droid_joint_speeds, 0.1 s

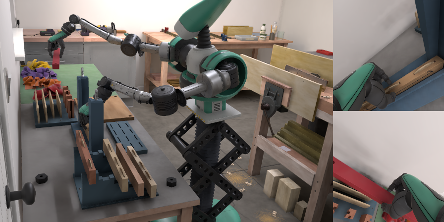R joints 93 40 -26 32 43 -79 -15, 664 -533 305, 0 1 -100, 99 -12 0, 15, tips 15 25 124, 16 66 125, 7 45 63, -10 43 56, -22 42 51. L joints 82 13 -85 80 43 -78 73, 573 -48 85, -6 0 -100, -100 -4 6, 14, tips 15 -24 123, 16 -60 125, 6 -45 63, -11 -43 56, -22 -42 51. Torso joints 241. Base. Camera 794 1398 737, -36 -86 -36, -93 36 6

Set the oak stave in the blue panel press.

[-0.01, 0.00, 0.00, 0.02, 0.00, -0.01, 0.01, 1.00, 0.000, 0.000, 0.000, 0.000, 0.000, 0.000, 0.000, 0.000, 0.000, 0.000, 0.000, 0.000, 0.000, 0.000, 0.000, 0.07, 0.34, 0.12, 0.61, 0.08, -0.31, 0.09, 0.79, 0.000, -0.018, 0.002, 0.000, 0.000, 0.000, 0.000, -0.002, 0.023, 0.000, 0.003, 0.024, 0.005, 0.007, 0.018, 0.000, 0.000, 0.000, 0.00]
